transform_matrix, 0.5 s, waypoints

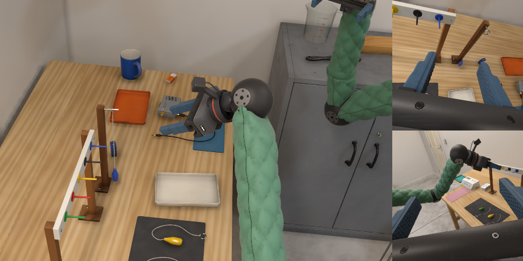R 487 -236 1361, 35 93 -7, 93 -35 -1, 110. L 810 132 1195, 83 -11 -55, -5 -99 13, 58. Camera 597 967 1879, 14 -76 -64, -97 -24 7
right matrix: 0.032 0.935 0.354 0.487 0.064 -0.355 0.933 -0.236 0.997 -0.007 -0.071 1.361; gripper: 0.110
left matrix: 0.562 -0.049 0.826 0.810 0.082 -0.990 -0.114 0.132 0.823 0.132 -0.552 1.195; gripper: 0.058

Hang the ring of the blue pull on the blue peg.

right matrix: 0.030 0.935 0.354 0.487 0.065 -0.355 0.933 -0.236 0.997 -0.005 -0.071 1.361
left matrix: 0.636 0.169 0.753 0.954 0.112 -0.986 0.127 0.005 0.764 0.004 -0.646 1.117; gripper: 0.044
